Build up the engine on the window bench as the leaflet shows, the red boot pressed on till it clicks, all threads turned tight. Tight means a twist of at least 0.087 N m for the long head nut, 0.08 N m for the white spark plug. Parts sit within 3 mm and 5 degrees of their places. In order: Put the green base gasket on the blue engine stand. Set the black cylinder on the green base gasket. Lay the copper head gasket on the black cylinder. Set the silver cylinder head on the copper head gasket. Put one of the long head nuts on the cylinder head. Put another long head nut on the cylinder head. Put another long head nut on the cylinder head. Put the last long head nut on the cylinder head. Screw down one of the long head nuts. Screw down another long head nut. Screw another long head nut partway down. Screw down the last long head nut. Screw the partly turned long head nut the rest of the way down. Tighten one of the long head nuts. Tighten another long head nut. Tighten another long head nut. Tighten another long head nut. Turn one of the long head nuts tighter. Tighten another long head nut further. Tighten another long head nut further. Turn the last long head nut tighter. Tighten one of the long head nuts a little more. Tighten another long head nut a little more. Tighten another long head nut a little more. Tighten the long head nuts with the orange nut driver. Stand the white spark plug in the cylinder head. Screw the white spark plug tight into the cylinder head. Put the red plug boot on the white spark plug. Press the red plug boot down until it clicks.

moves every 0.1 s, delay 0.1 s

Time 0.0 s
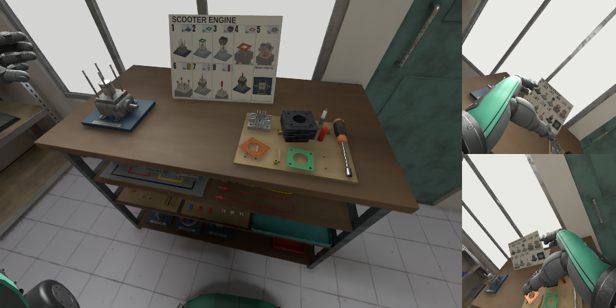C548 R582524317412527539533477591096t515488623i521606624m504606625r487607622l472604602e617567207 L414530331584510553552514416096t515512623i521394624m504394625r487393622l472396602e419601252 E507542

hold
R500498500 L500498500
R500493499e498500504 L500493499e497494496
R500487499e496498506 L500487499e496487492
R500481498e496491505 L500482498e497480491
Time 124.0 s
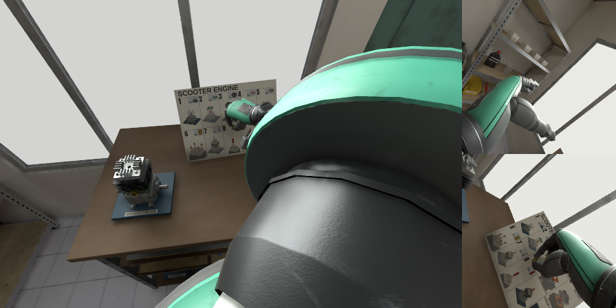C547 R496605378486589543425462554000t515537624i516557625m506545563r490543556l478542551e569596279 L361531212493510599599515505096t515512623i521394624m504394625r487393622l472396602e441598162 E446548

R447500501498499506500
R447499498497499506500
R447499493496500505500
R448499489494500503500
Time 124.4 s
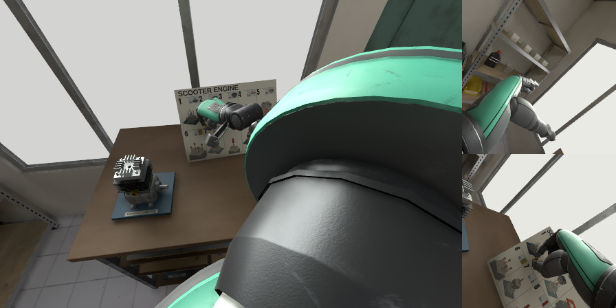C547 R473605378479589539427458555000t515537624i516557625m506545563r490543556l478542551e554602287 L361531212493510599599515505096t515512623i521394624m504394625r487393622l472396602e442598162 E446548

R448499485491500498500e468504523
R449499480489500494500e466501528
R451499477488500493500
R452499473487500494500e458497520
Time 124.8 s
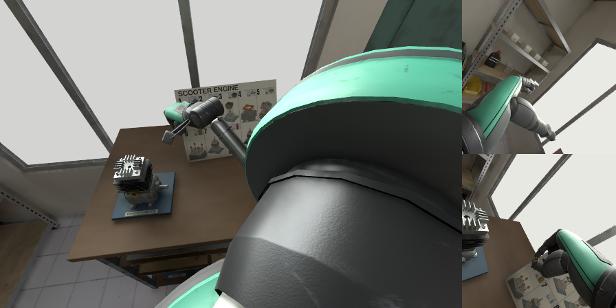C547 R451605370483595527426470560000t515537624i516557625m506545563r490543556l478542551e539605296 L361531212493510599599515505096t515512623i521394624m504394625r487393622l472396602e442598162 E446548

R453498471487500494500e463492523
R456498472488500493500e462491519
R460499474489500494500t502511497e464490516
R467502479491500496500e474490514
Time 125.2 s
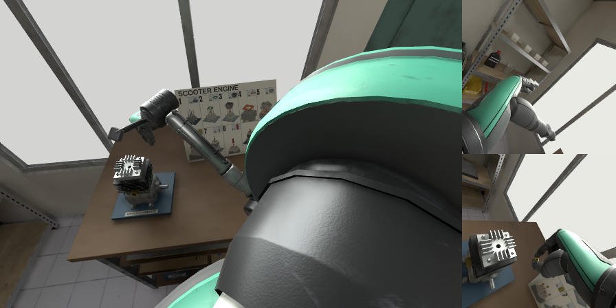C547 R432605357494599510424489564000t515537624i516557625m506545563r490543556l478542551e521602305 L361531212493510599599515505096t515512623i521394624m504394625r487393622l472396602e442598162 E446548

R481508488495500498500e489495507
R493512495498500499500
hold
R501502500
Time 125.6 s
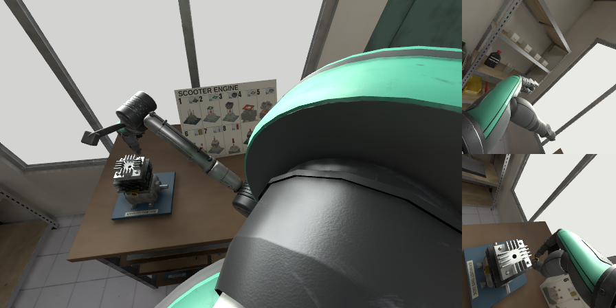C547 R425608352498600503424496565000t515537624i516557625m506545563r490543556l478542551e515600308 L361532212493510599599514505096t515512623i521394624m504394625r487393622l472396602e442598162 E446548

hold
hold
R499502499499499499500
R499505499
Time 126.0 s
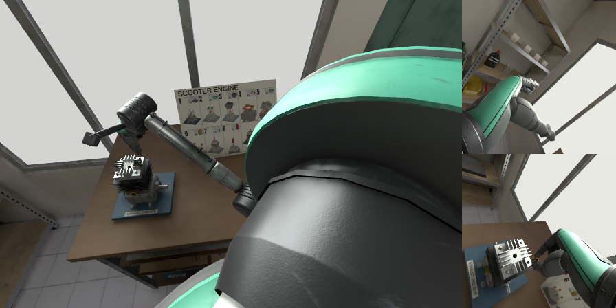C547 R425608352498600503424496565000t515537624i516557625m506545563r490543556l478542551e515600308 L361531212493510599599515505096t515512623i521394624m504394625r487393622l472396602e442598162 E446548

R499506499
R500505499
R500504500
R500504500
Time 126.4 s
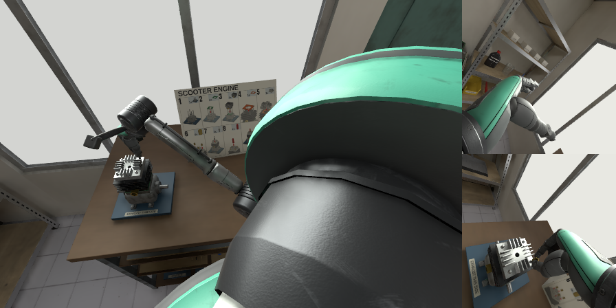C547 R425611352499600502424497565000t515537624i516557625m506545563r490543556l478542551e515600307 L361531212493510599599515505096t515512623i521394624m504394625r487393622l472396602e442598162 E446548

R500505500
R500505500
R500504500
R500504500
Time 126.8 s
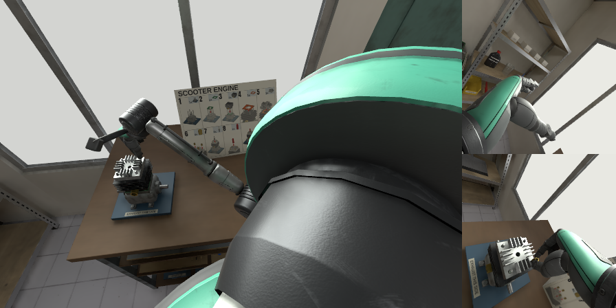C547 R425612352498600502424497565000t515537624i516557625m506545563r490543556l478542551e515600307 L361531212493510599599515505096t515512623i521394624m504394625r487393622l472396602e441598162 E446548

R500504499
hold
hold
R500500500
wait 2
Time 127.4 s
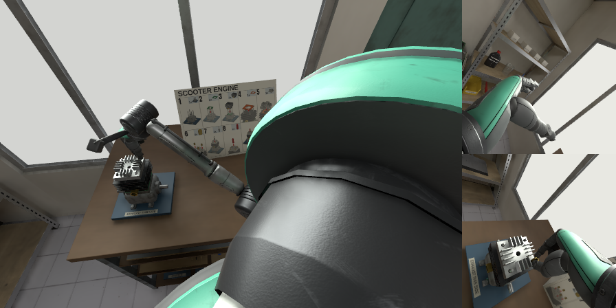C547 R425613352499600502424497565000t514537624i516557625m506545563r490543556l478542551e516601307 L361531212493510599599515505096t515512623i521394624m504394625r487393622l472396602e442598162 E446548

hold
Rt503509497i501491497
Rt501504499i500496499
Rt500499500i500501500
Ri500501500
Rt500498500i500502500
Rt500497500i499503500
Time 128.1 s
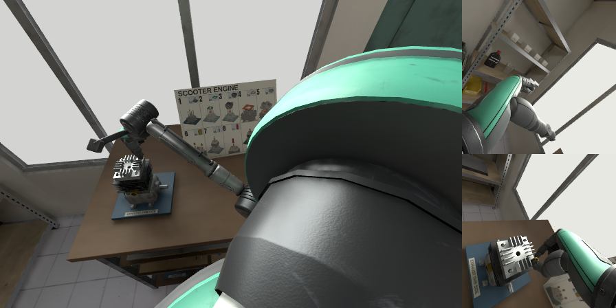C547 R425613352499600502424497565000t514536624i516557625m506545563r490543556l478542551e516601307 L361531212493510599599515505096t515512623i521394624m504394625r487393622l472396602e441598162 E446548

Rt500494500i499506500m500500501
Rt501492500i499508500m500500502r500499502l500498504
Rt502491501i499509501m500499507r500498506l500499503
Rt502491501i499509501m500499504r500498504l501498506
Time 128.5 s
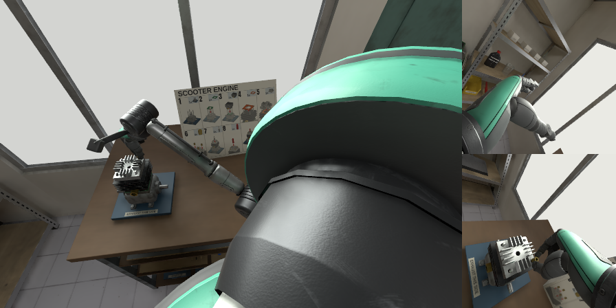C547 R425613352499600502424497565002t513535623i516559624m506545563r490543556l478541552e516601307 L361531212493510599599515505096t515512623i521394624m504394625r487393622l472396602e441598162 E446548

R499500499t503492501i499507501m500499507r500498506l501499504
R499495499i499502500m500500505r500499505l500500503
R499488499t504497501i500497500m500500505r500499505l500500502
R499486499t503500501r500500502l500500502
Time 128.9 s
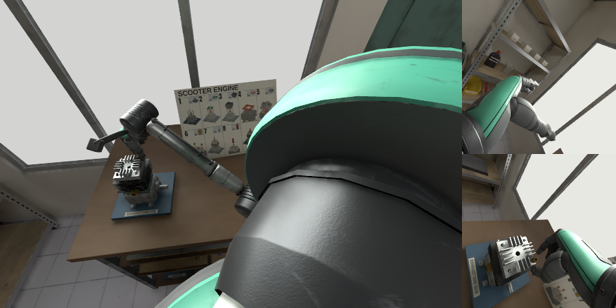C547 R425612352499600502424497565015t514525624i515568626m506543571r490540563l479539557e515600307 L361531212493510599599515505096t515512623i521394624m504394625r487393622l472396602e442598162 E446548

R500487500t500504500m500500502r500500501
R500492500t498505500i500498500
R501497501
hold
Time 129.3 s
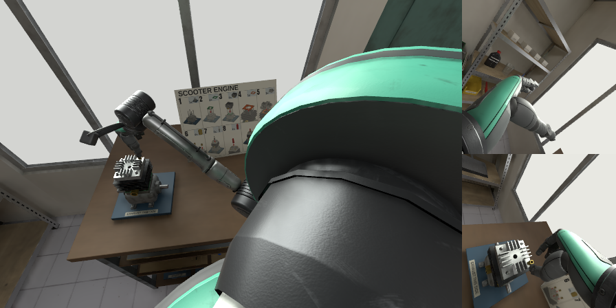C547 R425607352499600502424497565011t516528625i515565626m507543574r490540566l478539559e514600308 L361531212493510599599515505096t515512623i521394624m504394625r487393622l472396602e442598162 E446548

R500499500
R501500500t500499500i500501500
R510501501502501501500
R523503502505503503500
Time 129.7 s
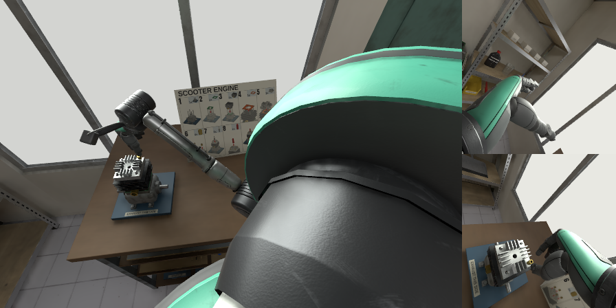C547 R426607352498600503424497565010t515529625i515565626m507543574r490540566l478539559e514600308 L361531212493510599599515505096t515512623i521394624m504394625r487393622l472396602e442598162 E446548

R537504504507504506500
R548505505509505508500
R554506505511506508500
R556507505511507508500
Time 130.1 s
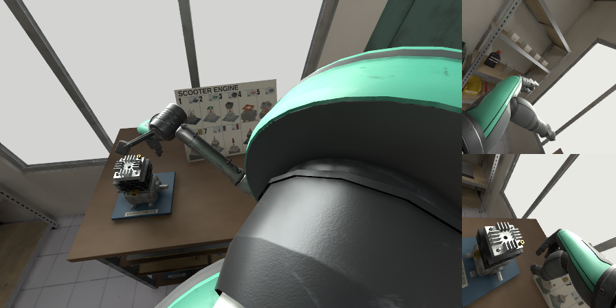C547 R442609354489598514429482568011t515529625i515565626m506544574r490540566l478539559e531604302 L361531212493510599599515505096t515512623i521394624m504394625r487393622l472396602e442598162 E446548

R556508506511507509500
R555508506512507509500
R555508505511507507500
R556508505510506506500
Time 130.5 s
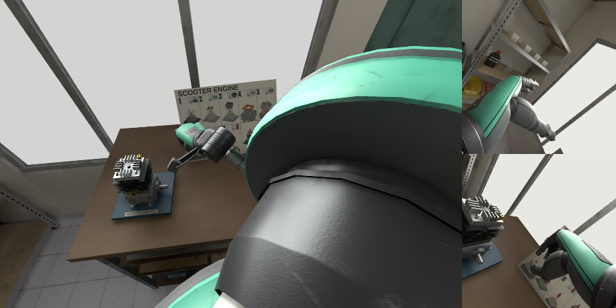C547 R465612357478592532440461570011t515529625i515565626m506544574r490540566l478539559e557601285 L361531212493510599599515505096t515512623i521394624m504394625r487393622l472396602e441598162 E446548

R556508506507507502500e538474464
R554507506503508498500e535472479
R553507507501508495500e528474483
R552507507501508495500e521477480
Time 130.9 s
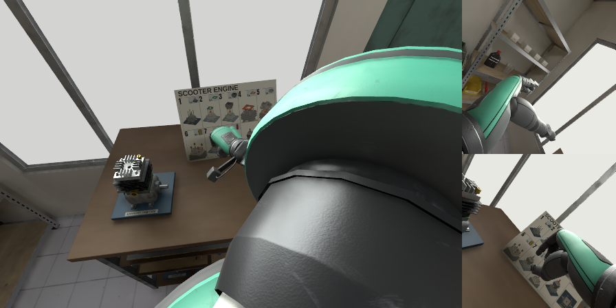C547 R489615360480589541449455573011t515529625i515565626m506544574r490540566l478539559e575590270 L361531212493510599599515505096t515512623i521394624m504394625r487393622l472396602e441598163 E446548

R553508507501508495500e516479478
R553507506500508495500e512479479
R553506506500508495500e510480480
R553507507501508495500
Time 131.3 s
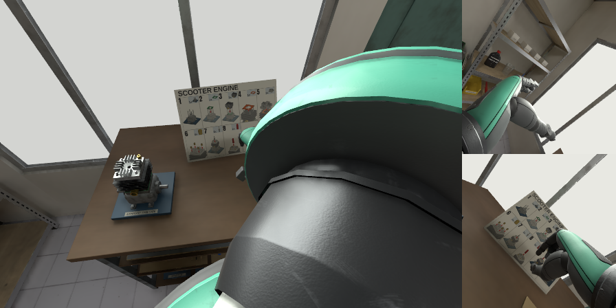C547 R512618364491590544454458578011t515529625i515565626m506544574r490540566l478539559e583580261 L361531212493510599599515505096t515512623i521394624m504394625r487393622l472396602e441598162 E446548

R553508507501508495500
R553506507501508495500
R553506507501508494500
R553506507501508495500
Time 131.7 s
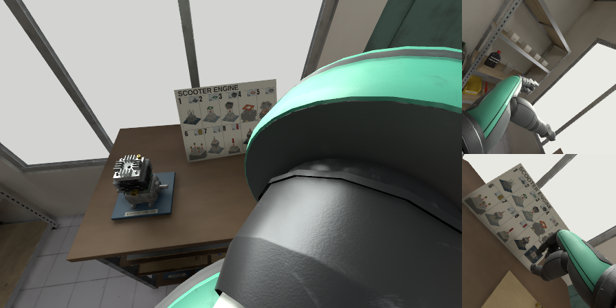C547 R536621367503589545461459583011t515529625i515565626m506544574r490540566l478539559e586572254 L361531212493510599599515505096t515512623i521394624m504394625r487393622l472396602e441598162 E446548

R553506508498508497500e505489496
R554506508495508499500e506490500
R554506509492507501500e505494504
R555506509488507503500e505497508
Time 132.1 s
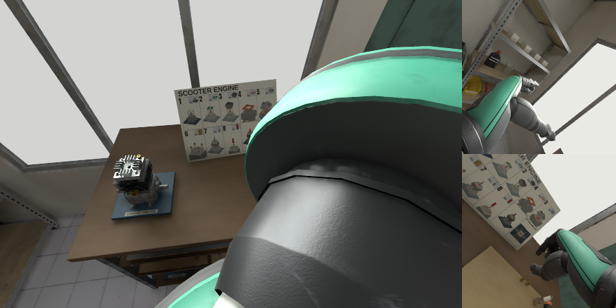C547 R560624370511591540469465588011t515529625i515565626m506544574r490540566l478539559e589567252 L361531212493510599599515505096t515512623i521394624m504394625r487393622l472396602e441598162 E446548

R555505510486507505500e507498514
R555505510486507506500e508498518
R554506509486507506500e508499522
R554506509486507506500e504506524
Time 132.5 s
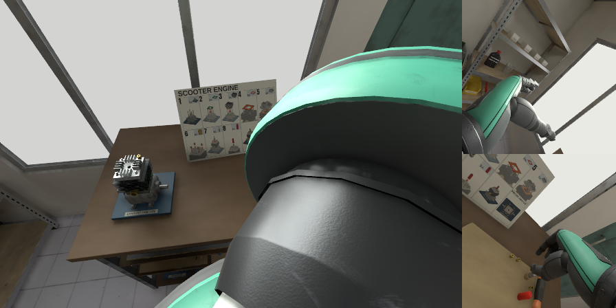C547 R583627374507598520480482596011t515529625i515565626m506544574r490540566l478539559e592565258 L361531212493510599599515505096t515512623i521394624m504394625r487393622l472396602e442598162 E446548

R550507509487507505500e499514526
R543508507489506505500e496517527
R528512504493504503500e492519520
R512516501e489520510
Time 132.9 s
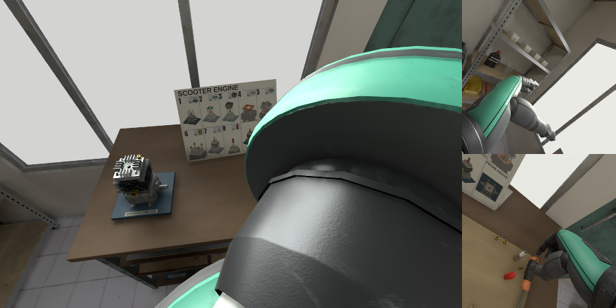C547 R603630376500600501490499599011t515529625i515565626m506544574r490540566l478539559e592570269 L361531212493510599599515505096t515512623i521394624m504394625r487393622l472396602e441598162 E446548

R503512500e491514503
R499505499e496506501
hold
hold
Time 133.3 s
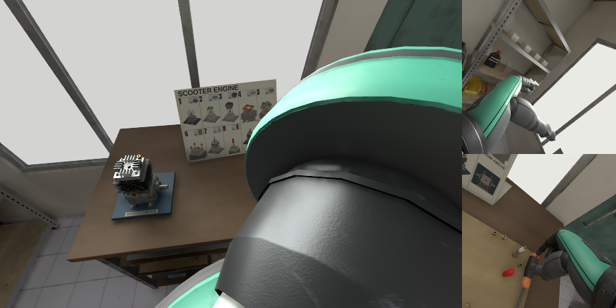C547 R605635377500600500490500600011t515529625i515565626m506544574r490540566l478539559e589576272 L361532212493510599599515505096t515512623i521394624m504394625r487393622l472396602e442598162 E446548

R500510500499500500500e494509502
R500520499e488517504
R499527499e488517505
R499528500
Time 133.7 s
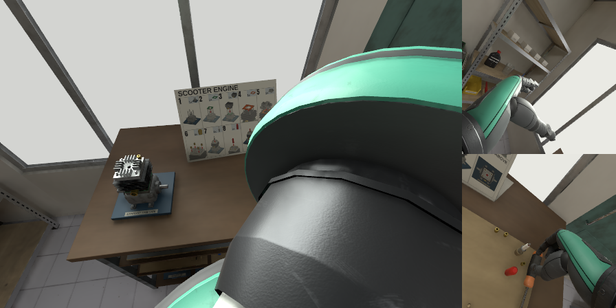C547 R605640376500600500490500600011t515529625i515565626m506544574r490540566l478539559e586579273 L361531212493510599599515505096t515512623i521394624m504394625r487393622l472396602e441598162 E446548

R499523500
R500515500
R500508500
hold
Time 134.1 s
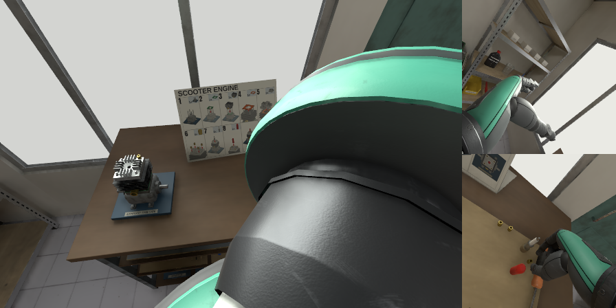C547 R604649376500600500490500599011t515529625i515565626m506544574r490540566l478539559e583583275 L361531212493510599599515505096t515512623i521394624m504394625r487393622l472396602e441598162 E446548

hold
hold
R500501500
R500503501500499500500
R500505501
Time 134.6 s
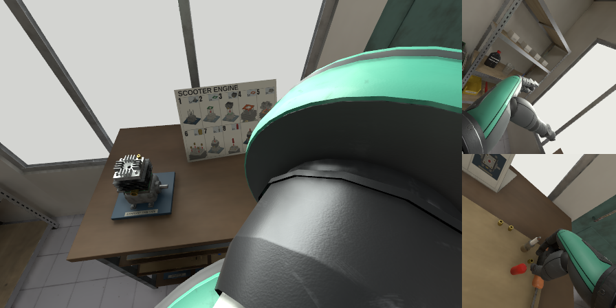C547 R604650376500600500490500599011t515529625i515565626m506544574r490540566l478539559e583583275 L361531212493510599599515505096t515512623i521394624m504394625r487393622l472396602e441598162 E446548

R500505501500499500500
R500505500
R500505500
R500505500
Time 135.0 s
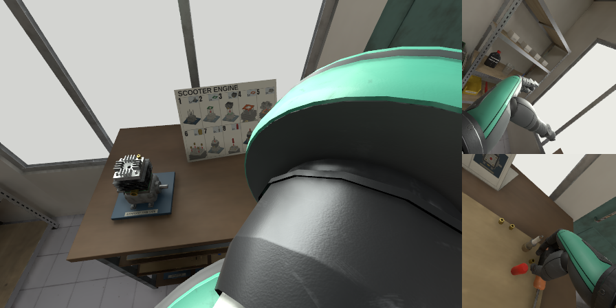C547 R604652377500600500489500599011t515529625i515565626m506544574r490540566l478539559e583584276 L361531212493510599599515505096t515512623i521394624m504394625r487393622l472396602e441598162 E446548

R499505500
R499505500
R500504500
R500504500
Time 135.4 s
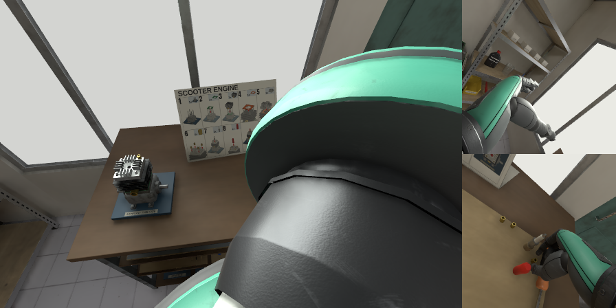C547 R604654377500600500488500599011t515529625i515565626m506544574r490540566l478539559e582584277 L361531212493510599599515505096t515512623i521394624m504394625r487393622l472396602e441598162 E446548

R500504500
R500505500
R500505500
R500504500
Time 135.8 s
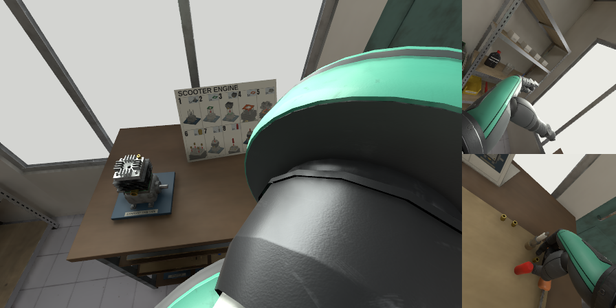C547 R604656377500600500489500599011t515529625i515565626m506544574r490540566l478539559e582585277 L361531212493510599599515505096t515512623i521394624m504394625r487393622l472396602e441598162 E446548

R500504500
R500500500
hold
hold
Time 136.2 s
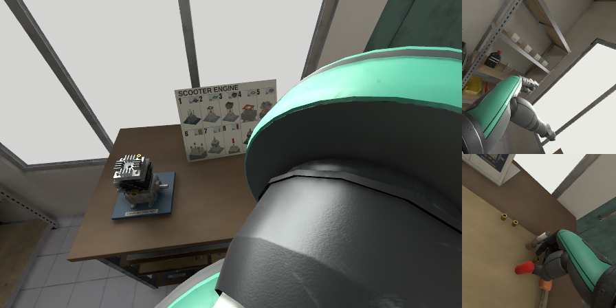C547 R604656377500600500488500599011t515528625i515565626m506544574r490540566l478539559e582585278 L361531212493510599599515505096t515512623i521394624m504394625r487393622l472396602e442598163 E446548

hold
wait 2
R501498500t500507500i500494500
R501496500
Ri501494500
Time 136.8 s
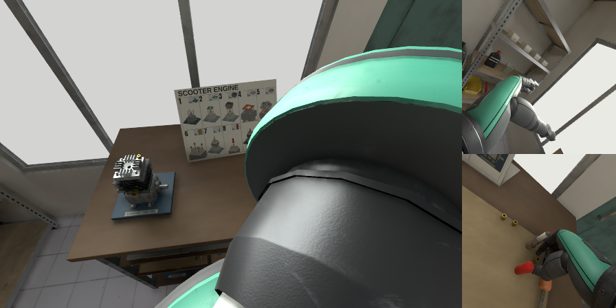C547 R604656377500600500488500599009t515529625i515564626m506544574r490540566l478539559e582585278 L361531212493510599599515505096t515512623i521394624m504394625r487393622l472396602e441598162 E446548

Rt500506500i501494500
Rt500506500i501494500
Rt500503499i500498499
Rt501505498i501494498m500500499
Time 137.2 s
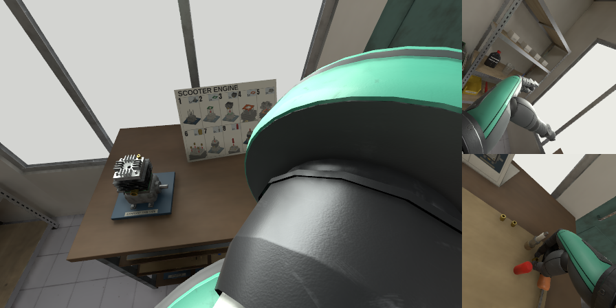C547 R604655377500600500489500599000t515536625i516558626m506544574r490540566l478539559e582585277 L361531212493510599599515505096t515512623i521394624m504394625r487393622l472396602e441598162 E446548

Rt501510496i501490496m500500497r500500497l501500498
Rt502512495i502487495
Rm500500497r500500497l501500497
R500498500t502512496m500500497r500500497
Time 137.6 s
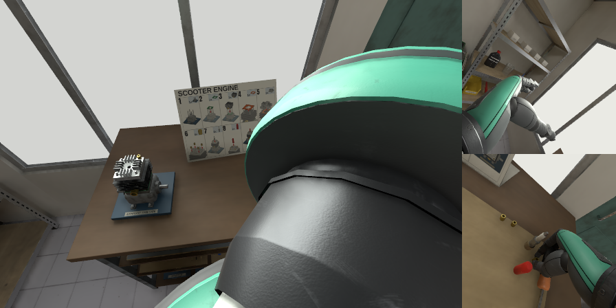C547 R604655377500600500489500599000t515537624i516557626m507544572r490540564l479539558e582585277 L361531212493510599599515505096t515512623i521394624m504394625r487393622l472396602e441598162 E446548

R500493500i502489496m500500497r500500497l500500498
R500487500m500500497r500500497l500500498
R500481499
R500475500m500500497r500500497l500501498
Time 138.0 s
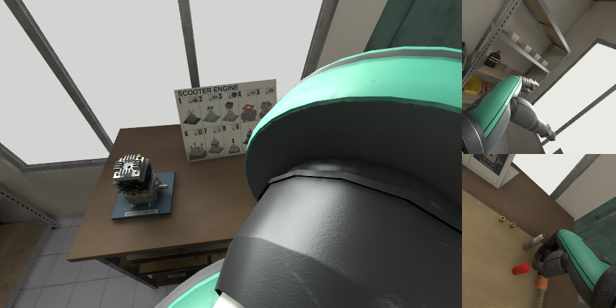C547 R605652377500600500489500599000t515536624i516556625m507544569r490540561l479539555e582584277 L361531212493510599599515505096t515512623i521394624m504394625r487393622l472396602e441598162 E446548

R500468500
R500464500m500500497r500501498l500501498
R500470500
R500479500m500500497r499501499l500501498
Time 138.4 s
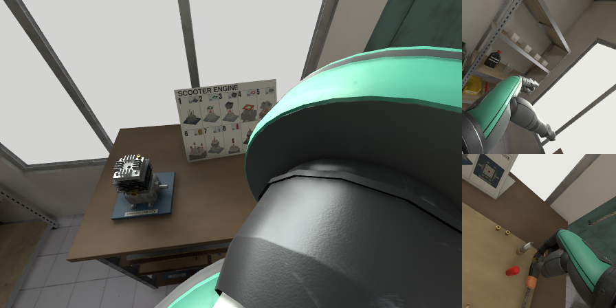C547 R605640377500600500489500599000t515536624i516556625m507544566r491540558l479540553e586580273 L361531212493510599599515505096t515512623i521394624m504394625r487393622l472396602e441598162 E446548

R500489501
hold
Rm500501499r500501499
hold
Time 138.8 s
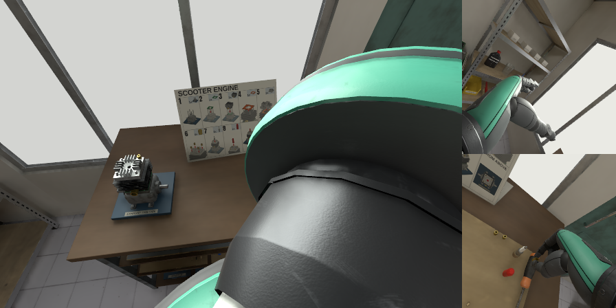C547 R605634377500600500489500599000t515536624i516556625m507544563r490541557l478541551e587578273 L361531212493510599599515505096t515512623i521394624m504394625r487393622l472396602e441598162 E446548

hold
hold
R489494503503498500500r500501499
R478488506505497499500
R468484509507497498500
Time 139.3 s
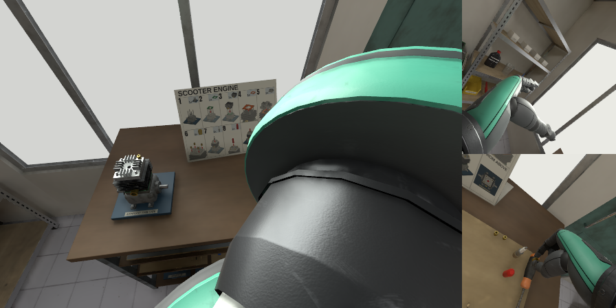C547 R603633377500600501488499599000t515536624i516556625m507545562r490542556l478541551e587579272 L361531212493510599599515505096t515512623i521394624m504394625r487393622l472396602e441598162 E446548

R460481512509496498500
R455478514510495497500
R454477514511495497500
R453477514511495498500
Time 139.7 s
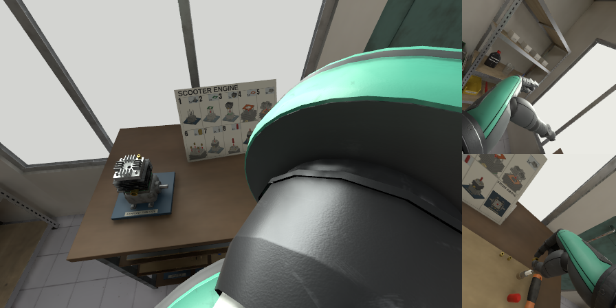C547 R587625383503599514482487597000t515536624i516556625m507545562r490543556l478541551e584582269 L361531212493510599599515505096t515512623i521394624m504394625r487393622l472396602e441598162 E446548

R453477514511495498500
R453477514510495497500
R452478513510495498500
R451480511511495498500
